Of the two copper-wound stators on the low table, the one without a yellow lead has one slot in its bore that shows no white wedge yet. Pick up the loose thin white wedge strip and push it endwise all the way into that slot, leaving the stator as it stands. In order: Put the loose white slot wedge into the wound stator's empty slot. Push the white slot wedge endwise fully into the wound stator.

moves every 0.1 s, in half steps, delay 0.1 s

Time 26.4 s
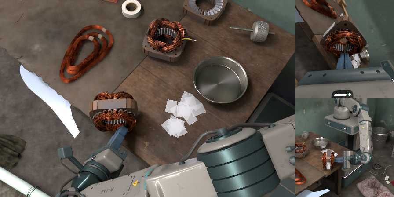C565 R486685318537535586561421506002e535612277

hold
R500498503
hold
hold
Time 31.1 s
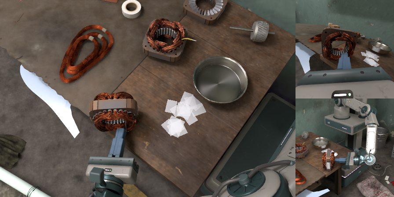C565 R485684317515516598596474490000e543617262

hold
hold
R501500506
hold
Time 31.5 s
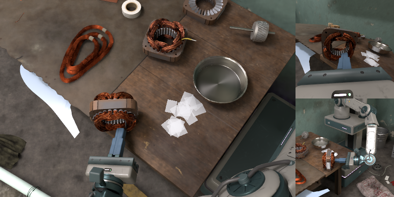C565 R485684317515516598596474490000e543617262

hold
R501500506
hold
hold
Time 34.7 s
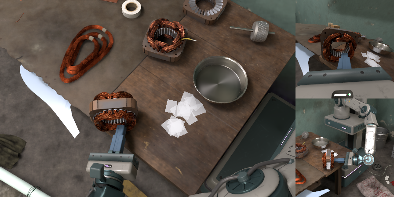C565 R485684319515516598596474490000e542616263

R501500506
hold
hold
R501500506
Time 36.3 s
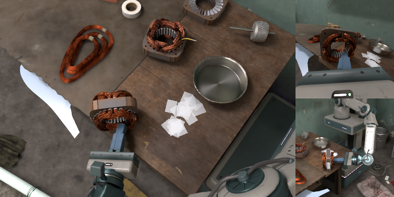C565 R485684320515516598596474490000e542616263

hold
R499500504
hold
R501500506
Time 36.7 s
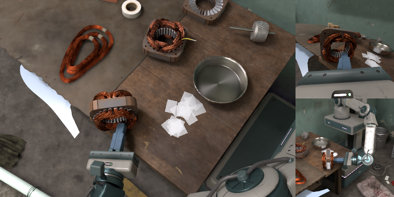C565 R485684320515516598596473490000e542616263

R499500507
hold
hold
hold
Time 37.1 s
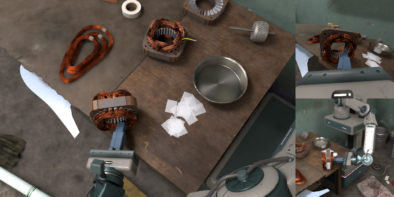C565 R485684321515516598596474490000e542616264

hold
R500500500
hold
hold
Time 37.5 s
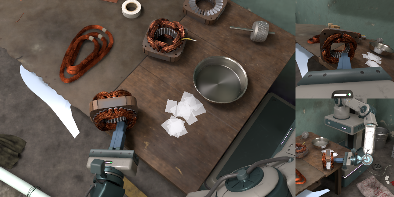C565 R485684321515516598596474490000e542616264

hold
hold
hold
hold
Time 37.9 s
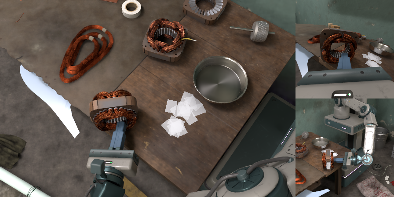C565 R485684321515516598596474490000e542616263

hold
hold
hold
hold
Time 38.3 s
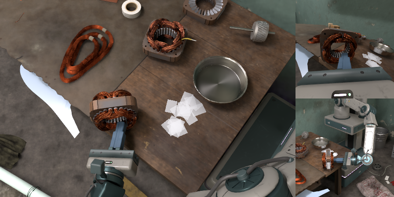C565 R485684321515516598596474490000e542616263

hold
hold
hold
hold
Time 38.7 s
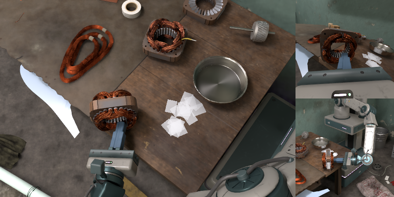C565 R485684321515516598596474490000e542616263

hold
hold
hold
hold
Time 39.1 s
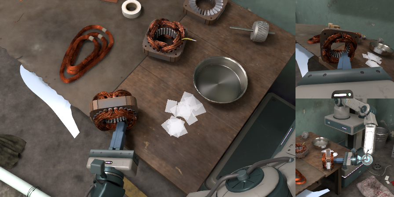C565 R485684321515516598596474490000e542616263

hold
hold
hold
hold
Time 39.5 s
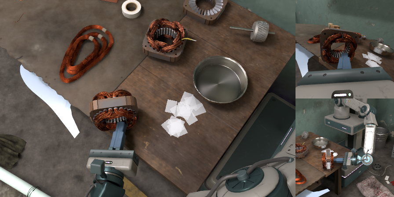C565 R485684321515516598596474490000e542616263

hold
hold
hold
hold
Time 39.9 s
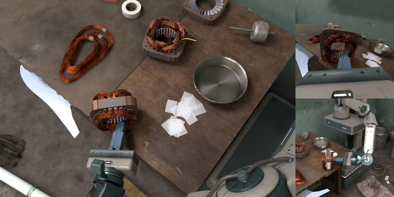C565 R485684321515516598596474490000e542616263

hold
hold
hold
hold
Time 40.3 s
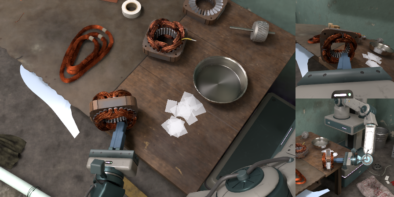C565 R485684321515516598596474490000e542616263

hold
hold
hold
hold
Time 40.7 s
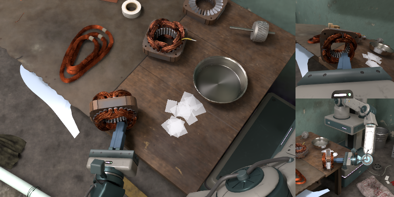C565 R485684321515516598596474490000e542616263

hold
hold
hold
hold
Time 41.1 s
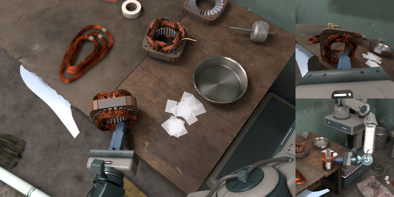C565 R485684321515516598596474490000e542616263

hold
hold
hold
R500500500
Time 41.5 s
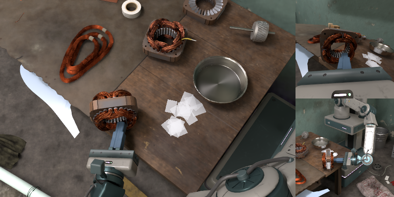C565 R485684321515516598596474490000e542616263

R500500497499498502500
R502500491499494502500
R503498487500490500500
R505498491500490500500
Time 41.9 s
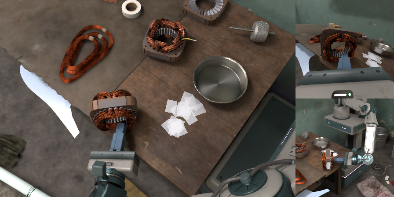C565 R485684319510516598596474494000e543614261

R505500497500492500500
R502500501500494500500
hold
R499498502
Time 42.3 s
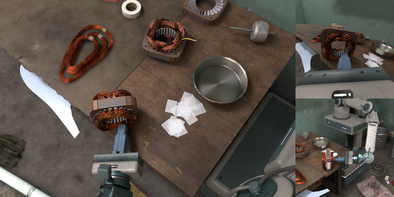C565 R486684319506516598597474498000e545613259

R500500503
hold
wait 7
R500500503
hold
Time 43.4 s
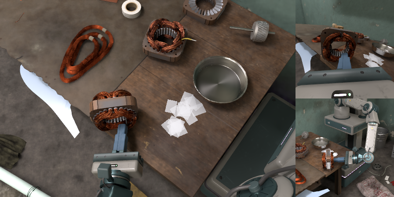C565 R486684320506516598597474498000e545613259

R500498503
hold
hold
R499500502
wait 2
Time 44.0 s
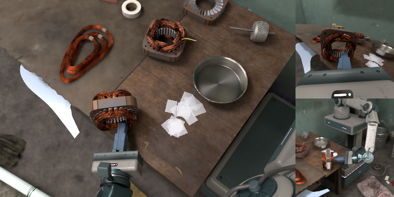C565 R486684320506516598597474498000e545613259

hold
hold
R500500503
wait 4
R499500504
hold
hold
hold
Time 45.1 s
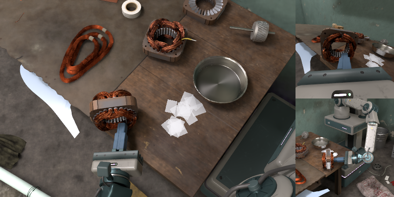C565 R485684320506516598597474498000e544613260

hold
R499500504
hold
hold
R499500504
hold
hold
R499500504
hold
hold
R499500504
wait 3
R499500504
hold
R499500507
hold
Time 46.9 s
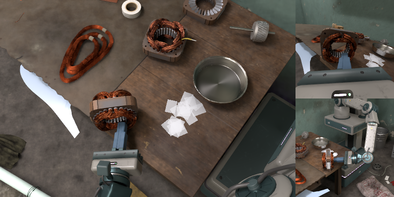C565 R485684321506516598597474498000e544613260

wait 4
R498500506
hold
hold
hold
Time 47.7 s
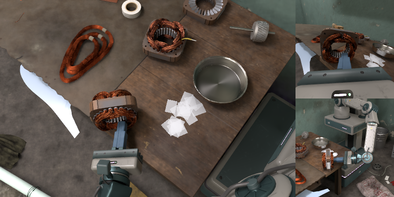C565 R485684321506516598597474498000e544613260

hold
R498500506
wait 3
R499500504
hold
R498500506
hold
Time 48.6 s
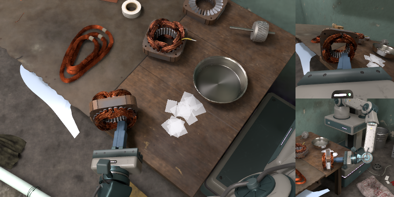C565 R485684322506516598597474498000e544613260

hold
R499500504
hold
R498500506
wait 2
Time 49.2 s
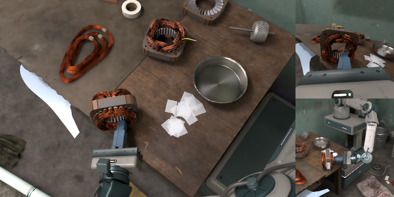C565 R485684322506516598597474498000e544613260

hold
hold
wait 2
R501500498
hold
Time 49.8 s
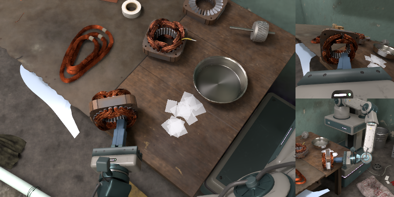C565 R485684323506516598597474498000e544613261

hold
R501500498
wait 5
R500500500
hold
hold
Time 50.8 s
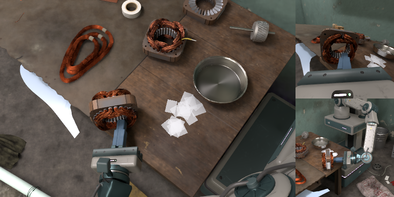C565 R485684322506516598597474498000e544613260

hold
hold
hold
hold
hold
R500500500
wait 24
R500500497497498500500
R499500494496494502500
R501498493493486502500
R502498494490480502500
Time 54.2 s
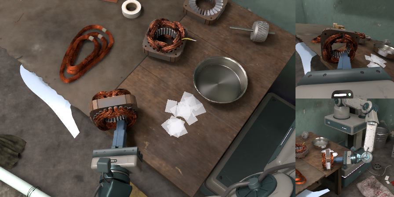C565 R485684322503518598597475502000e545610258

R502498494486476504500
R501500496486476504500e528460472
R503500497489482504500
R503500500492488501500
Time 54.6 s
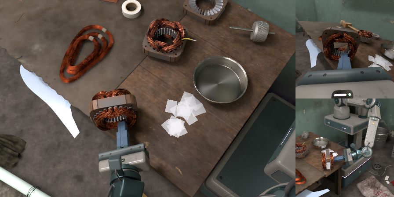C565 R485684321486527595595478520000e551601253

R502500501494492501500
hold
R500500503500500500500
hold
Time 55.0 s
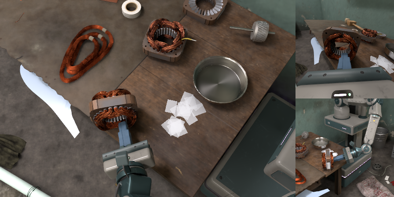C565 R485684321481530594594480526000e552600252

R500500503
hold
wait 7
R500500503
hold
